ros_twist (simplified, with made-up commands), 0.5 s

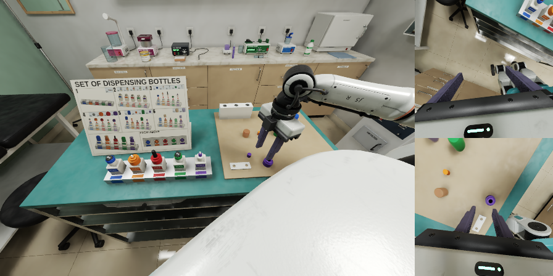R 272 -407 81, 0 1 -100, -97 26 0, 50. L 330 310 250, 0 0 -100, 0 -100 0, 128. Base. Head -36 46. Camera 135 -47 481, 56 -41 -72, -59 -81 0

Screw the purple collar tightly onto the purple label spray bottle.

right_twist: {linear: {x: -0.044, y: -0.035, z: -0.022}, angular: {x: 0.00, y: 0.00, z: 0.43}}
right_gripper: {position: 0.050}
left_twist: {linear: {x: 0.000, y: 0.000, z: 0.000}, angular: {x: 0.00, y: 0.00, z: 0.00}}
left_gripper: {position: 0.128}
cmd_vel: {linear: {x: 0.000, y: 0.000}, angular: {z: 0.000}}
head: {pan: 0.00, tilt: 0.00}
